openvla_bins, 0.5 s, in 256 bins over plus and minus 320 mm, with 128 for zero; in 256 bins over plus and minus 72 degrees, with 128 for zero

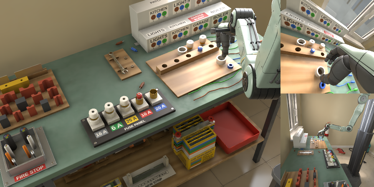R 360 -195 1407, 6 70 71, 0 -71 70, 51, tips 20 21 148, 31 91 150, 8 91 150, -13 48 80. Base. Camera 975, -6 -70 -71

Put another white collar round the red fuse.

129 134 134 128 128 128 111 128 128 128 128 128 128 128 128 128 128 128 128 128 128 128
